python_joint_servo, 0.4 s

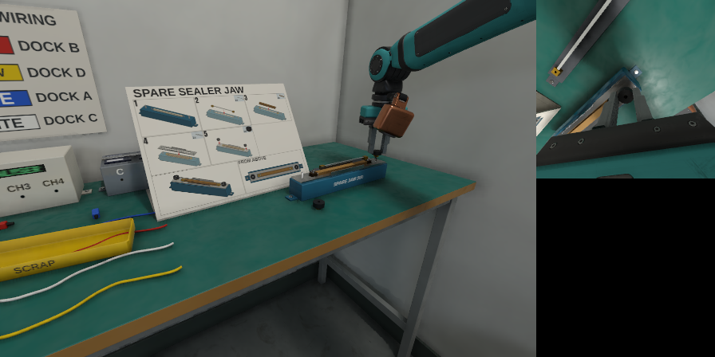R joints 20 1 107 0 72 -164, 619 -208 85, 0 0 -100, -59 -81 0, 26. Camera 230 461 278, 76 -54 -37, -58 -81 -1
arm.servo_j([0.357, 0.017, 1.861, 0.000, 1.257, -2.869])
arm.gripper.move(0.026)

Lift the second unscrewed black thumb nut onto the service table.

arm.servo_j([0.379, -0.053, 1.894, -0.002, 1.298, -2.152])
arm.gripper.move(0.000)
